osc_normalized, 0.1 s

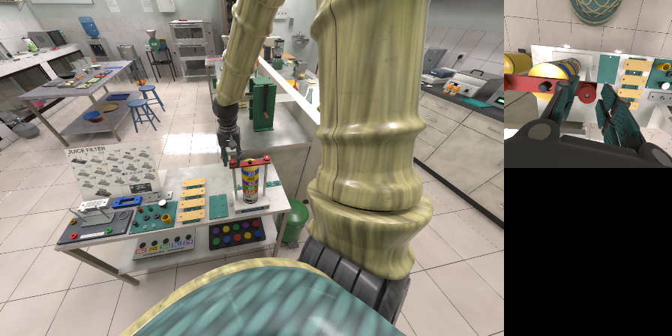R 576 -341 331, -1 0 -100, 66 75 -1, 40. Base. Head -41 44. Camera 112 -54 803, 55 -47 -69, -65 -76 0

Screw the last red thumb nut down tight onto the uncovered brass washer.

[0.000, 0.000, 0.000, 0.003, 0.006, 0.316, 0.28, 0.000, 0.000, 0.000, 0.000, 0.000]
